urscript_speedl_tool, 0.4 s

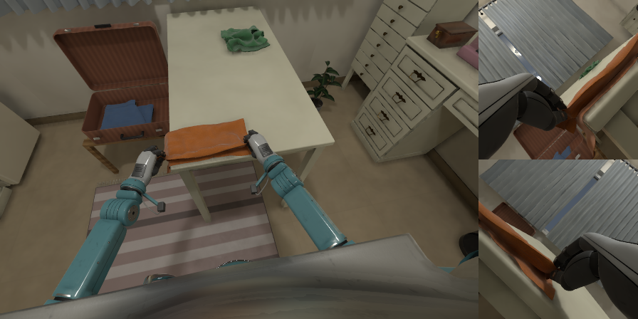R 33 570 422, -28 72 63, -29 -69 66, 0, tips 14 44 122, 21 56 125, 4 54 123. L -265 573 364, 8 72 69, -8 69 -72, 0, tips 15 -44 122, 21 -56 125, 4 -54 123. Base. Head -10 58. Camera 1376, 0 85 53, 100 0 0

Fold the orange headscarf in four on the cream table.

speedl(in_tool([0.002, -0.007, -0.023, 0.00, 0.00, 0.00]), a=5) # right
rq_move(193) # right
set_thumb([-0.003, -0.043, 0.011]) # right
set_index([0.001, 0.029, 0.007]) # right
set_middle([0.000, 0.021, 0.004]) # right
speedl(in_tool([0.003, 0.008, -0.022, 0.02, 0.01, -0.01]), a=5) # left
rq_move(198) # left
set_thumb([-0.002, 0.043, 0.009]) # left
set_index([0.001, -0.030, 0.007]) # left
set_middle([0.000, -0.021, 0.004]) # left
set_base([0.000, 0.000, 0.000])
set_head([0.00, 0.00])
